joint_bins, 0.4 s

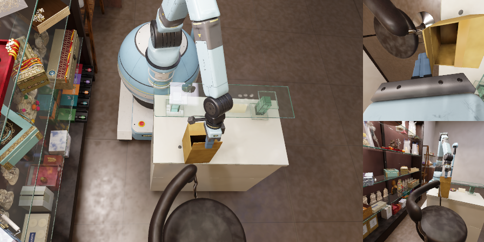R joints -11 16 10 122 -20 24 -57, 712 179 769, 34 3 -94, -94 -7 -34, 0. Camera 1157 -97 1881, -44 13 -89, 3 99 13

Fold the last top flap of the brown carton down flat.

115 126 118 150 113 109 149 0
